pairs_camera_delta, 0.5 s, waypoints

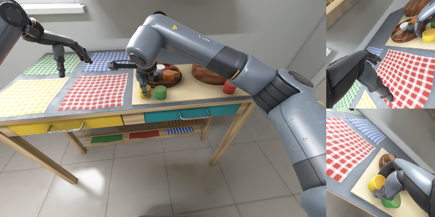R -75 -83 537, 1 71 70, -13 -70 70, 42, tips 17 17 124, 26 76 125, 6 76 124, -13 41 60. L -332 -160 504, 0 71 71, -42 65 -64, 96, tips 17 13 122, 29 -106 123, 6 -107 125, -18 -107 121. Base. Head 0 45. Camera 1149, 0 -71 -71

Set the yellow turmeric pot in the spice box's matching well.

R: position x=+1 y=-29 z=-27 grip=-15 thumb thumb_x=+1 thumb_y=+16 thumb_z=-2 index index_x=-1 index_y=-9 index_z=-1 middle middle_x=+0 middle_y=-7 middle_z=-2 ring ring_x=+0 ring_y=+1 ring_z=-3 | head pan=+0.1 tilt=+0.0
